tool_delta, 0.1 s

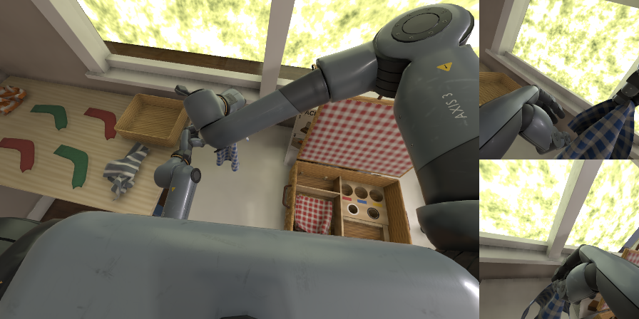R -41 459 421, -11 94 31, 69 -15 71, 0, tips 19 45 121, 24 56 125, 6 48 122, -14 43 56. L -118 551 393, 74 40 55, 56 10 -82, 25, tips 17 -26 124, 25 -68 125, 6 -68 125, -13 -41 67. Base. Head 6 63. Camera 1600, 0 89 46, 100 0 0

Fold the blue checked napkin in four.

R500500500t503525486i498481492m500489493r500499500 L504494509500500500499t500500500i500500500m500500500r500500500 B500500500
